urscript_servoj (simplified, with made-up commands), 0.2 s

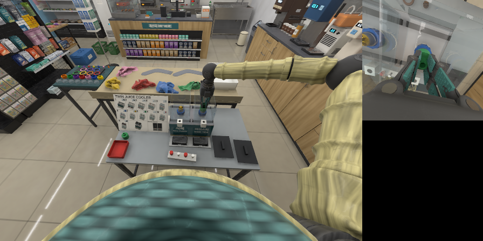R joints 106 39 65 103 -81 -73 62, 744 -140 282, 0 0 -100, -3 -100 0, 17. Torso joints 720. Base. Head 1 50. Camera 127 1 844, 64 2 -77, 3 -100 0
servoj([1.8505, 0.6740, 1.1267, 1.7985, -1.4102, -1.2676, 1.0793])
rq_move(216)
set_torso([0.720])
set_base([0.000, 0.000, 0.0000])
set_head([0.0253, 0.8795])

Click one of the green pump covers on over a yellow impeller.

servoj([1.8407, 0.6693, 1.1144, 1.7965, -1.4202, -1.2492, 1.0828])
rq_move(235)
set_base([0.000, 0.000, -0.0004])
